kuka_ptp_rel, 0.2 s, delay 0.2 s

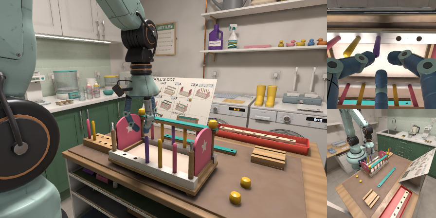R joints -3 -3 130 -2 49 -56, 312 8 171, -3 -2 -100, 50 86 -3, 21, tips 0 -19 147, 16 9 147, -16 9 146. Torso joints 307. Base. Camera -90 -329 354, 81 54 -24, 55 -84 -1

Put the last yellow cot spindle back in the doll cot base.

PTP_REL {A1 -7.71, A2 2.28, A3 -4.02, A4 -0.21, A5 1.85, A6 7.77}
GRIP(23.7)
